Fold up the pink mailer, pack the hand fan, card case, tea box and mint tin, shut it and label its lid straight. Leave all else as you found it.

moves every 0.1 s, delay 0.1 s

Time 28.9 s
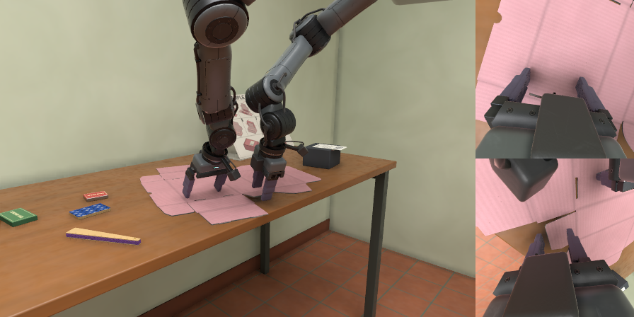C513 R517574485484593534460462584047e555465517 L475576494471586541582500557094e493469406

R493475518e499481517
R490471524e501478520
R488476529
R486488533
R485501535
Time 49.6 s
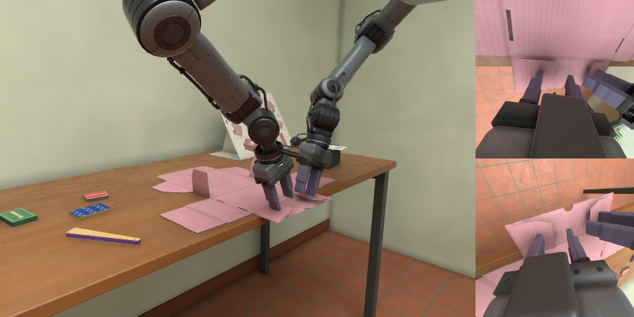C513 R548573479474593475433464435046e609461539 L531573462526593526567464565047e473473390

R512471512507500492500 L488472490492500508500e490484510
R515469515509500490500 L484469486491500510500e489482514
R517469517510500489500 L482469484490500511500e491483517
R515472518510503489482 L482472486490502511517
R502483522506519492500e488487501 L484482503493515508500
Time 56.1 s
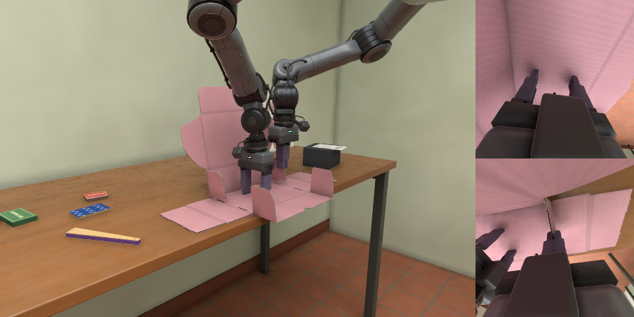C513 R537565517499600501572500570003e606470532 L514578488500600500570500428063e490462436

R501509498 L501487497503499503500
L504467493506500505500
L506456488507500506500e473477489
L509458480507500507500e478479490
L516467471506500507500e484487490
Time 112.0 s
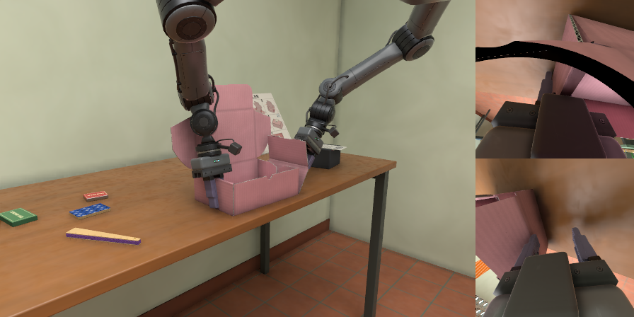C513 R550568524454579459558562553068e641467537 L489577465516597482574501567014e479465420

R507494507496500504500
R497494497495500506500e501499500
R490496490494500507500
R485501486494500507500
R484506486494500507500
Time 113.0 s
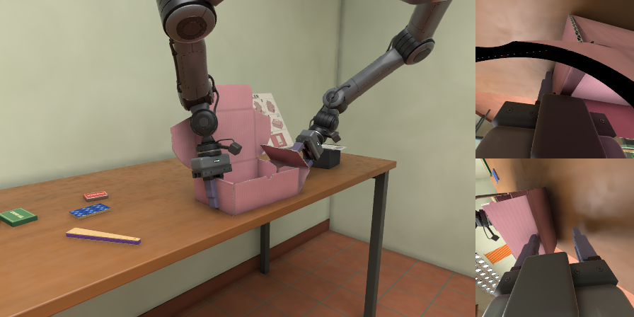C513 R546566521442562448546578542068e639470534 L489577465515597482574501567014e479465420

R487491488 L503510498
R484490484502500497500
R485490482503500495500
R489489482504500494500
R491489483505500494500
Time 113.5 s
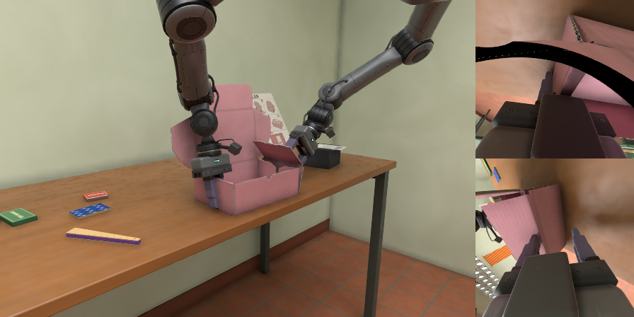C513 R539561513445566450549575544065e638470535 L489577465515597482574501567014e479465420

R491491484507500493500
R490493483508499491500
R490496483509499490500e480498504
R489500483509500489500
R491504485509500489500
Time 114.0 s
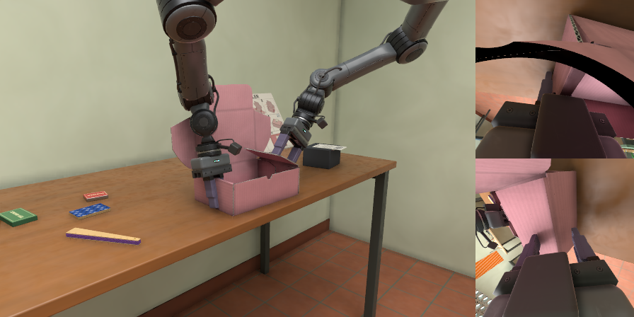C513 R533557503456581460560559554065e630470536 L489577465515597482574501567014e479465420

R493506488509500490500
R497504494
hold
R498502495499499500500
hold
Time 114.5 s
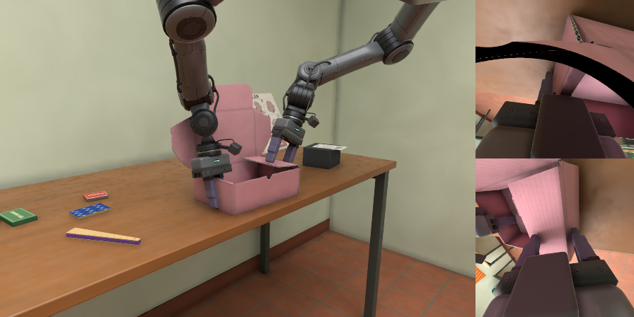C513 R531559500466589470566545560066e623470535 L489577465515597482574501567014e479465420

hold
R498504494500500499505
R497507493502500497503
R496515493504500495500
R496522493505499493492
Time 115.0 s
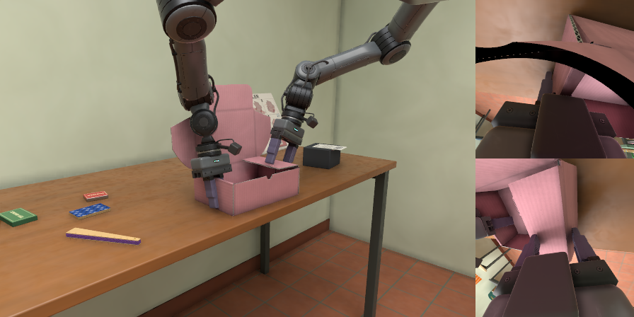C513 R531560500470592475569539562068e618471534 L489577465516597482574501567014e479465420

R499524496504499489500
R502523498502499487473
R500519497501499487500
R500517495499498486490
R502514498498498486490
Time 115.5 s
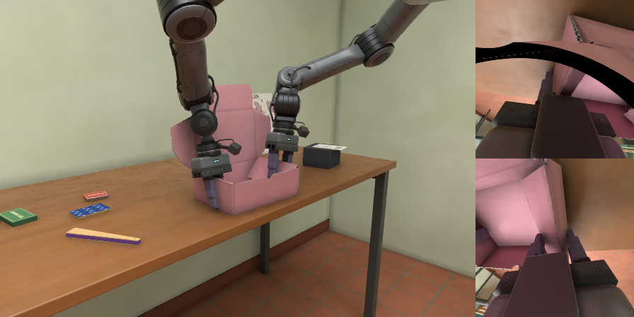C513 R532570502495599484575514565041e600473528 L489577465515597482574501567014e479465420

R502510498497498486490
R504507500495498488483
R503505500495498491490
R502504499495499494490
R502504500496499496490
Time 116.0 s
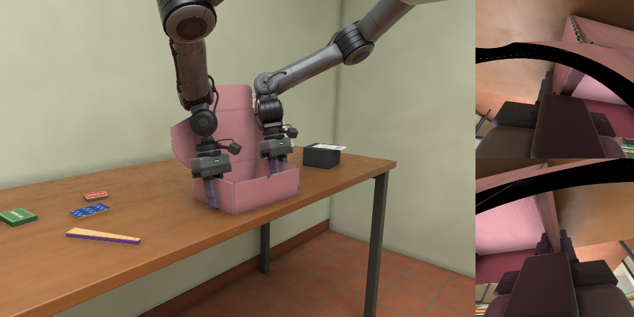C513 R535573503518596480575501567024e586471520 L489577465516597482574501567014e479465420

R502503501497500498490
hold
R502503500500500500500
R501502499500500500491
R500502499500500500492 L504510497496499498500
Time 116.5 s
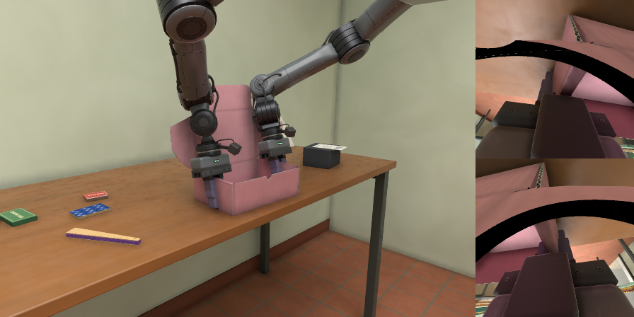C513 R535573504520595477574501567016e585471520 L489577465516597482574501567014e479465420

R500502498500500500492
R500502498500500500493
R499502498499500500493
hold
hold
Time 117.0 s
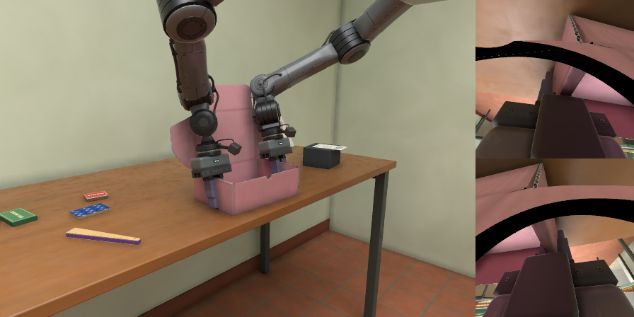C513 R536573504520595477575501566013e585471520 L489577465515597482574501567014e479465420

hold
hold
hold
hold
hold
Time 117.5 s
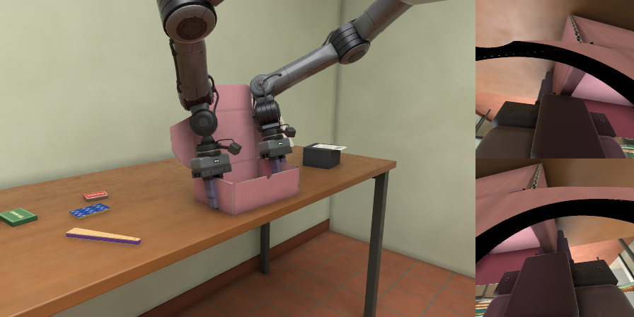C513 R536573504520595477575500566013e584471520 L489577465515597482574501567014e479465420

hold
hold
R499505497499499500506
R499508497
R500512497
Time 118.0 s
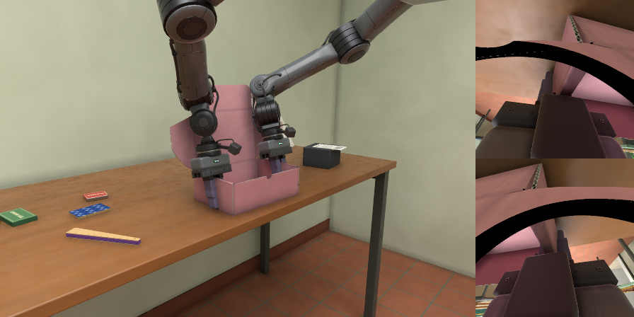C513 R536573504520595477575500567013e584471519 L489577465515597482574501567014e479465420

R500515497
R501519496
R502518494
R503517493
R504518492
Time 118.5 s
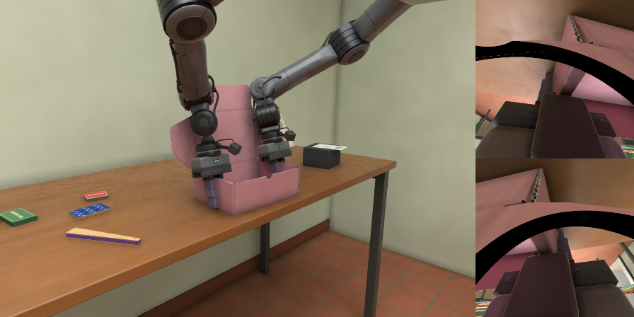C513 R535576505519596479574500567014e584472519 L489577465515597482574501567014e479465420

R504517491
hold
hold
hold
hold
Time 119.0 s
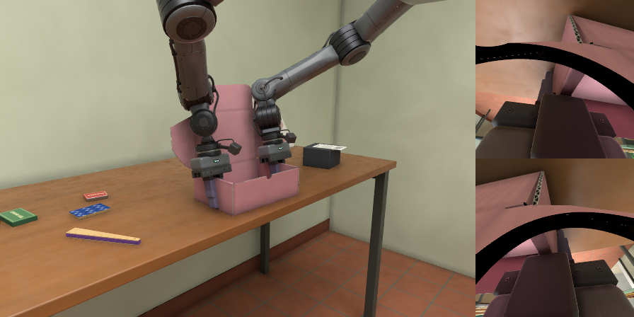C513 R535577505518596481574500567014e585472519 L489577465515597482574501567014e479465420

hold
hold
hold
hold
R505514491495500497512 L504510497496499497513
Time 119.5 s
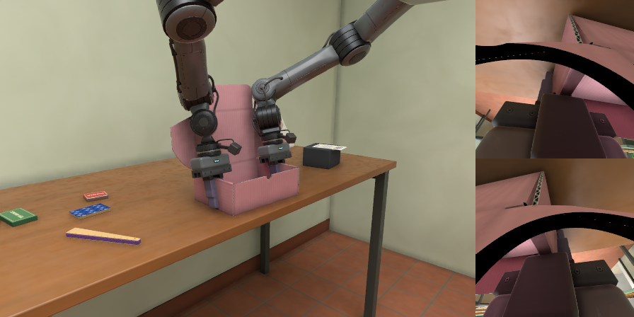C513 R535577505518596481574500567014e585472519 L489577465515597482574501567014e479465420

hold
hold
hold
hold
hold
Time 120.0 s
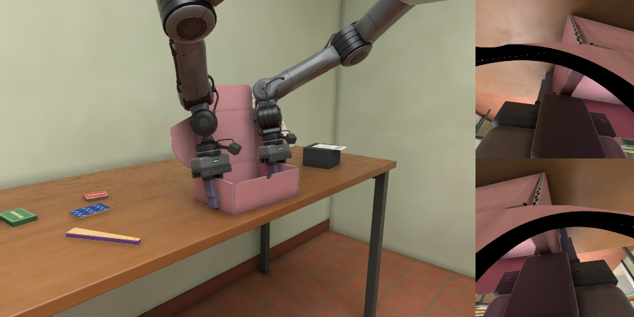C513 R534577505516597481575501566026e586472519 L488577465515597481574501567026e479465420

R507504491 L506501497
R507484491e493490504 L506481498
R506463493e497476518 L504459498
R501449499e500466526 L498448501e479470492
R503448503499499499500e503461528 L497447503500503500525e479462498
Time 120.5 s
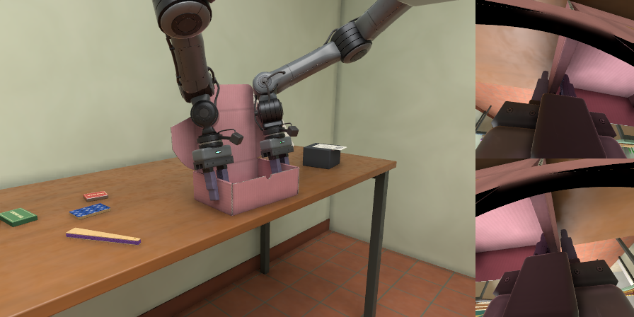C513 R536566503519596478574501567026e587464527 L490566464517596479574501568027e473458417

R511452506503496501500e508457530 L500448501500511500500e481454504
R521457510507492503500e514454531 L498451498501520500500e484449508
R530464516511488506500e522455529 L489455493502528500500e486445505
R536470520514484508500e529456526 L479465485502533500500e487448497
R539475521514483510500e536463523 L469481476503535500500e488464486
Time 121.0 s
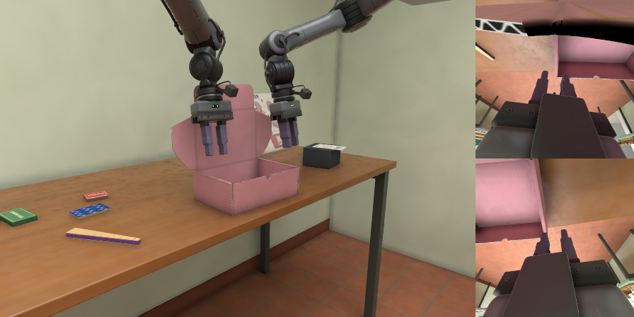C513 R546542509513599494563496578026e597439544 L486538463508597478592501538042e464430418

R540478522514483511500e547473520 L461493471503535500500
R541478522513483512500 L458498470503535499500e486488467
R539478521512483512500e570489511 L459500471503534498500
R536480520510485513500 L463501473503531498500
R533483517509486512500 L465501473503530499500
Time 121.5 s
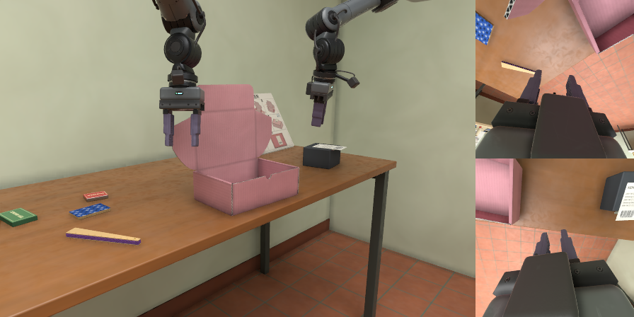C513 R567529522487597520537486592026e632429552 L465535447496598482596499473052e456422400

R520488512506491507500 L462500473503532498500e493501456
R506497504 L459500471503534497500e494506452
R498501500 L455499469503534497500e498503453
L457500470502535497500e500504459
L462511472502535497500
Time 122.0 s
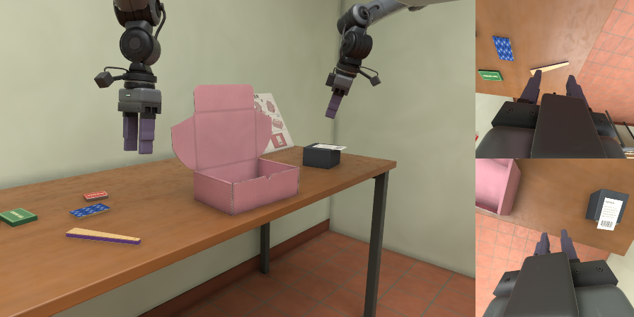C513 R574524526476594524529483594026e647428550 L443534431493599492562498422052e454423376

L467523475502535496500
L477534484501535496500e503519493
L489546492501535496500
L498552496501535496500
L500550499500534496500
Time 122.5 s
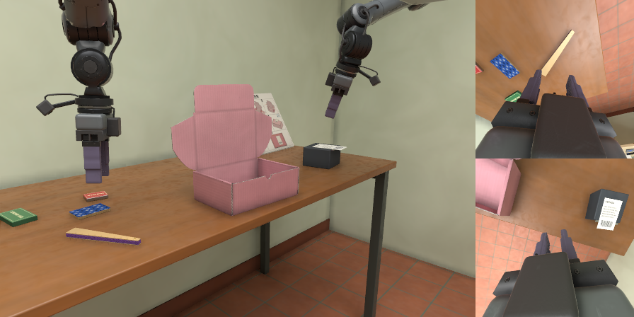C513 R574524526477594524529483594026e646428550 L430552421498600497500497400052e456433375

L501532500500522498500
L501511501
hold
L500500500500500500500
hold
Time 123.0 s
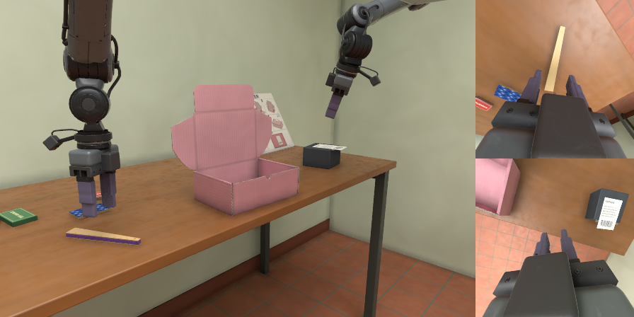C513 R574524526477594524529483594026e646428550 L430563421500600497474498403052e456438380

hold
hold
L500500501
R499500501 L500500502
L500500502
hold
